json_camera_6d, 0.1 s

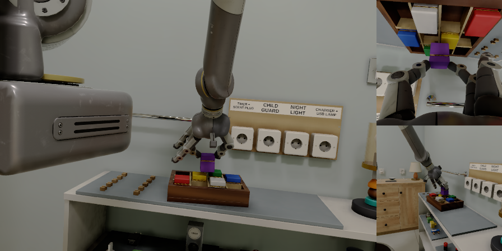R 63 89 960, -2 73 69, -100 -4 2, 40, tips 0 -33 175, 30 103 173, 0 30 178, -30 103 173. Camera 323, 7 -99 -9
{"arm": {"position": [0.063, 0.089, 0.960], "rotation": [-0.041, 0.684, -0.728, -0.999, -0.044, 0.015], "gripper": 0.040, "thumb": [0.000, -0.033, 0.175], "index": [0.030, 0.103, 0.173], "middle": [0.000, 0.030, 0.178], "ring": [-0.030, 0.103, 0.173]}}

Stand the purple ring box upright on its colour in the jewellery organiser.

{"arm": {"position": [0.017, 0.085, 0.990], "rotation": [-0.048, 0.665, -0.745, -0.998, -0.067, 0.004], "gripper": 0.025, "thumb": [0.000, -0.019, 0.172], "index": [0.030, 0.109, 0.170], "middle": [0.000, 0.010, 0.171], "ring": [-0.030, 0.108, 0.170]}}
